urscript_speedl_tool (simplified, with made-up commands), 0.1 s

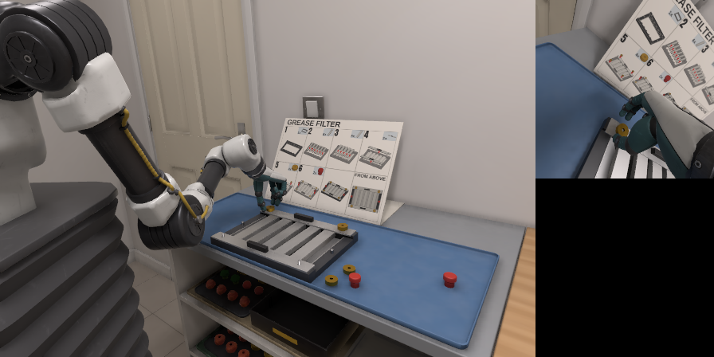R -23 383 952, 3 100 3, 64 -4 77, 35, tips 17 22 124, 24 72 126, 7 72 125, -10 40 65, -21 39 59. Base. Camera 1284, -2 30 95, 100 7 0

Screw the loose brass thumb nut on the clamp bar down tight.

speedl(in_tool([-0.011, -0.005, -0.006, 0.00, 0.00, 0.00]), a=5)
rq_move(166)
set_thumb([-0.012, 0.007, -0.004])
set_index([0.000, 0.000, 0.000])
set_middle([0.000, 0.000, 0.000])
set_ring([0.000, 0.000, 0.000])
set_little([0.000, 0.000, 0.000])
set_base([0.000, 0.000, 0.00])
